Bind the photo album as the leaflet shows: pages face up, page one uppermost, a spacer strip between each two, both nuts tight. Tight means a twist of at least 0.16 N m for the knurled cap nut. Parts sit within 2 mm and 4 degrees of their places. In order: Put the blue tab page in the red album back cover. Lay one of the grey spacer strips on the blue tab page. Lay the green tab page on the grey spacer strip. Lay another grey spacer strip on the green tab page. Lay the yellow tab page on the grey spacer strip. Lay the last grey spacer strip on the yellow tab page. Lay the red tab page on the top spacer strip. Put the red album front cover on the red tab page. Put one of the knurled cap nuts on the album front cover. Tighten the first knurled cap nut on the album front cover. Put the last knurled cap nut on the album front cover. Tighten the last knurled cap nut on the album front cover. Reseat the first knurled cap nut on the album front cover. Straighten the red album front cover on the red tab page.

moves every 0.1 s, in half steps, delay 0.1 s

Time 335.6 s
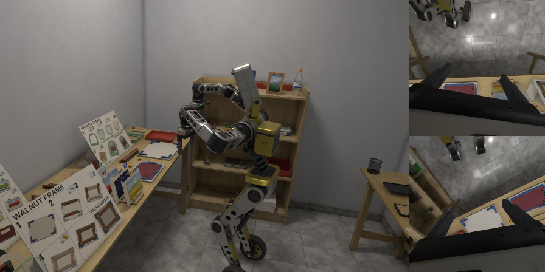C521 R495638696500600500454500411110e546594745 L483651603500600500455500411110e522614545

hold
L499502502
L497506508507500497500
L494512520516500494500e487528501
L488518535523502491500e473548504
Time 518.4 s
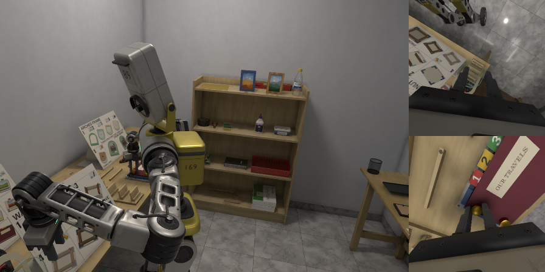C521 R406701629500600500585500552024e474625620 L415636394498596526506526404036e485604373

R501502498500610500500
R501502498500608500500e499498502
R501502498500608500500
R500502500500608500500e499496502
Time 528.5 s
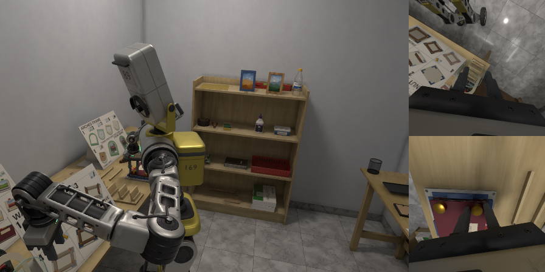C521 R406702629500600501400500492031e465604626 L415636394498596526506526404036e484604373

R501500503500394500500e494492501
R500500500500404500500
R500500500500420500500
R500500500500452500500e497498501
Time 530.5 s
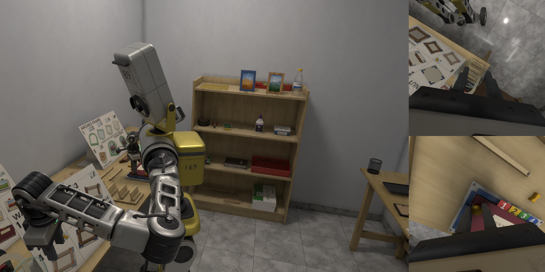C521 R406702629501600500458500591024e467608626 L415636394498596526506526404036e484604373

R500500500502608501500
R500500500500608500500e511518495
R500500500500608500500
R500500500500608500500e511516495
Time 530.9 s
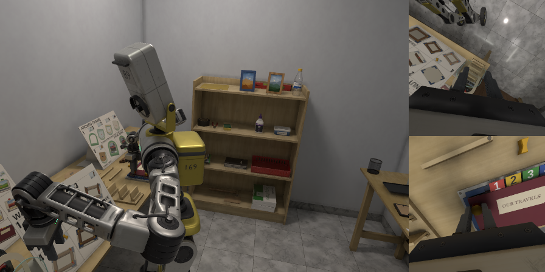C521 R406702629500600500539500592024e469611625 L415636394498596526506526404036e484604373

R500500500500608500500e512522493
R500500500502608501500
R500500500502608501500e509518494
R500500500500608500500e510524492
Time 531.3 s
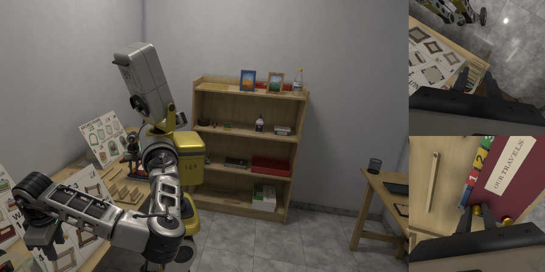C521 R406702629500600500594500534024e471615624 L415636394498596526506526404036e485603373

R500500500500608500500
R500500500500610500500e508526491
R500500500500610500500
R500500500500608500500e507528490
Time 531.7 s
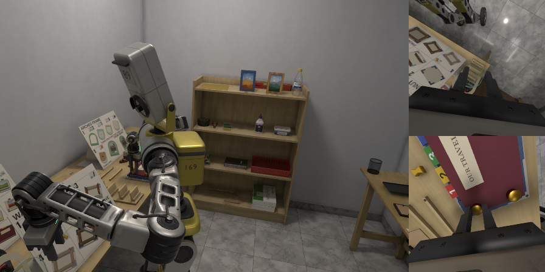C521 R406702629500600500593500463024e473620622 L415636394498596526506526404036e485604373

R500500500500606500500
R500500500500596500500e508526488
R500500500500580500500
R500500500500548500500
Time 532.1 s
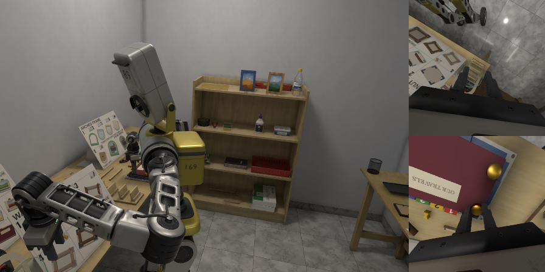C521 R406702629501600500532500405024e474626620 L415636394498596526506526404036e485604373

hold
hold
hold
R500500500500466500510
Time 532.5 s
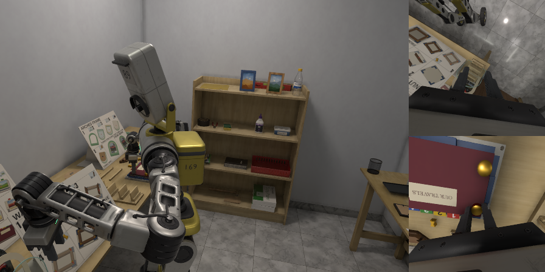C521 R406702629501600500518500402024e475627619 L415636394498596526506526404036e485603373

R500500500500430500508e497484508
R500500500500408500500
R498500499500396500500e493474510
R500500500500392500500
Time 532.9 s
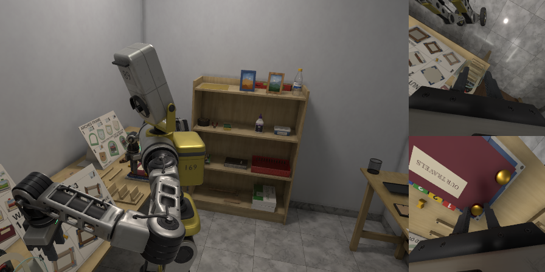C521 R406702629500600500567500426032e474624621 L415636394498596526506526404036e484604373

R500500500500392500500e494476508
R500500500500392500500
R500500500498392499500e493480507
R500500500498392499500
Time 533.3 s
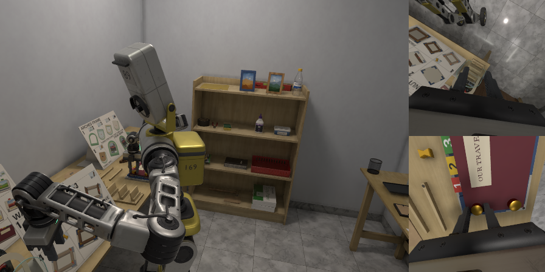C521 R406702629500600500600500500032e472618623 L415636394498596526506526404036e485604373

R500500500500392500500e494480506
R500500500500392500500
R500500500500392500500e492484504
R500500500500392500500
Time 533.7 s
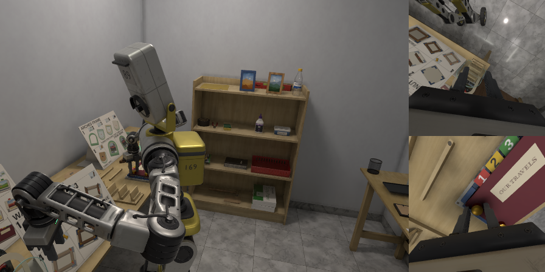C521 R406702629501600500568499574032e470613624 L415636394498596526506526404036e484604373

R500500500500392500500e492484504
R500500500498392499500
R500498500498392499500e493490503
R500498500500392500500
